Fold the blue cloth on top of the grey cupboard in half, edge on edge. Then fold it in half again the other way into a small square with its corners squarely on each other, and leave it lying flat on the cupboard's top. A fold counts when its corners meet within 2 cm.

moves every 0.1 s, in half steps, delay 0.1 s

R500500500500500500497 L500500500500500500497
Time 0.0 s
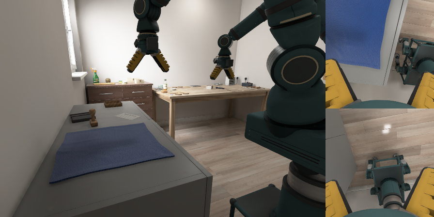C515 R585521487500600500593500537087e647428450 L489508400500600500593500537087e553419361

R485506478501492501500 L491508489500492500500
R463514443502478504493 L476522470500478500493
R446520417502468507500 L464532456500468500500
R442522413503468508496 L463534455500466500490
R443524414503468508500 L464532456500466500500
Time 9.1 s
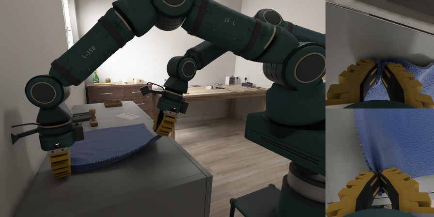C515 R500550371469594487461500592002e588471407 L439562344500600500452500588003e507465362

R500496500 L500430503500504500500
R500476500 L499428501500506500500
R500452500 L497424500500506500500
R500432500 L499420501501506499500
R500422500 L497416503501506499500
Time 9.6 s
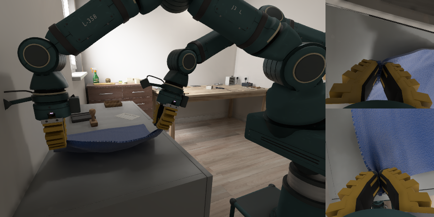C515 R500544371468594487461500592002e588469408 L439545344499600500455500589002e511457362

R500412500 L496414504499506499500
R500410500 L496410504499506499500
R500406500 L496404504500506500500
R500408500 L497408503500506500500
R501440499 L497442503
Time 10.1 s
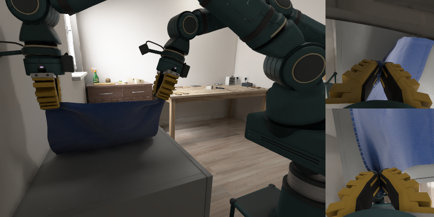C515 R500520371468594487461500592002e593460408 L438521345500600500460500592002e516448362

L499480501
R497500500
hold
hold
hold
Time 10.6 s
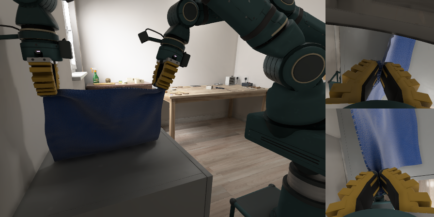C515 R500515371469594487461500592002e594457407 L438516345500600500461500592002e518446362

R500500500
L499502499
hold
hold
hold
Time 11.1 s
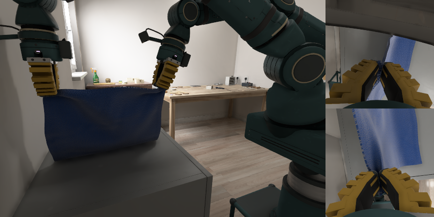C515 R500515371469594487461500592002e594457407 L438516345500600500461500592002e518446362

hold
hold
hold
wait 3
R504544504496496502500 L504544493496498499500e493510493
R507586510489494503500 L508586486493494496500e484524496
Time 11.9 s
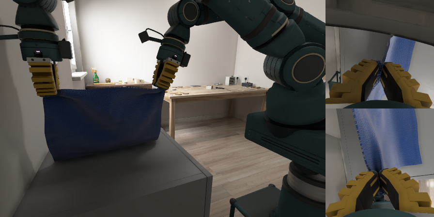C515 R500515371469594487461500592002e594457407 L438516345500600500461500592002e518446362

R505604515487494502500 L507604490491492495500
R497594521487494502500 L497594503490494496500
R487586537487496499500 L488586527490496496500
R476580555489498498500 L476580552490498496500
R467576565488500495500 L467576568488500495500
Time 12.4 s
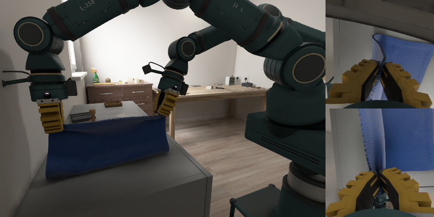C515 R500538376468592476457509590002e590467417 L438539345504600492457509590002e511456364

R467570568490500493500 L466570569488500495500
R472564562491500495500 L471562560490500496500
R476558552491500497500 L475558553493502499500
R480550542 L480550539494502497500
R486542533496500499524 L484542532496500499526
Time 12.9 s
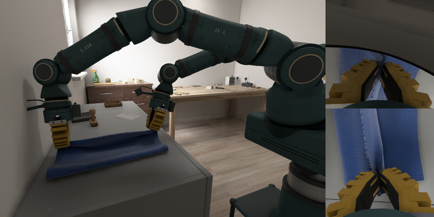C515 R492556392473590467457519588002e586489423 L430557362508598483457518588002e503475375

R492524517 L491524516
R499508507 L496508507
R500498500 L500498500500500500500
hold
hold
